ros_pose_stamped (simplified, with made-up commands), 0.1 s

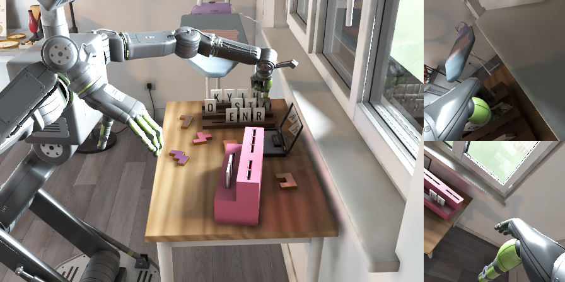R 317 -395 365, 0 0 -100, 100 0 0, 96, tips 15 -12 123, 21 106 124, 4 106 125, -13 107 122, -28 104 102. L 603 500 92, 0 0 -100, 15 -99 0, 0, tips 15 -35 125, 17 -52 126, 6 -44 71, -10 -40 63, -21 -39 57. Base. Camera 572 -1181 812, -10 87 -48, 99 10 -2
right_pose: {position: {x: 0.3168, y: -0.3948, z: 0.3646}, orientation: {x: -0.707, y: -0.707, z: 0.001, w: 0.001}}
right_gripper: {position: 0.0960}
right_thumb: {thumb_x: 0.0150, thumb_y: -0.0120, thumb_z: 0.1231}
right_index: {index_x: 0.0211, index_y: 0.1057, index_z: 0.1242}
right_middle: {middle_x: 0.0039, middle_y: 0.1063, middle_z: 0.1253}
right_ring: {ring_x: -0.0125, ring_y: 0.1067, ring_z: 0.1216}
right_little: {little_x: -0.0281, little_y: 0.1044, little_z: 0.1022}
left_pose: {position: {x: 0.6033, y: 0.5002, z: 0.0918}, orientation: {x: -0.997, y: -0.074, z: 0.002, w: 0.001}}
left_gripper: {position: 0.0000}
left_thumb: {thumb_x: 0.0148, thumb_y: -0.0346, thumb_z: 0.1246}
left_index: {index_x: 0.0166, index_y: -0.0517, index_z: 0.1256}
left_middle: {middle_x: 0.0064, middle_y: -0.0439, middle_z: 0.0707}
left_ring: {ring_x: -0.0095, ring_y: -0.0402, ring_z: 0.0628}
left_little: {little_x: -0.0209, little_y: -0.0394, little_z: 0.0571}
base: {forward: 0.0000, left: 0.0000, turn_left: 0.000}

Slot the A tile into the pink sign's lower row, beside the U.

right_pose: {position: {x: 0.3168, y: -0.3946, z: 0.3648}, orientation: {x: -0.707, y: -0.707, z: 0.001, w: 0.001}}
left_pose: {position: {x: 0.6033, y: 0.5000, z: 0.1208}, orientation: {x: -0.997, y: -0.074, z: 0.001, w: 0.001}}
left_thumb: {thumb_x: 0.0151, thumb_y: -0.0396, thumb_z: 0.1234}
left_index: {index_x: 0.0166, index_y: -0.0511, index_z: 0.1249}
left_middle: {middle_x: 0.0064, middle_y: -0.0439, middle_z: 0.0706}
left_ring: {ring_x: -0.0096, ring_y: -0.0402, ring_z: 0.0625}
left_little: {little_x: -0.0206, little_y: -0.0394, little_z: 0.0577}
base: {forward: 0.0000, left: -0.0001, turn_left: 0.000}
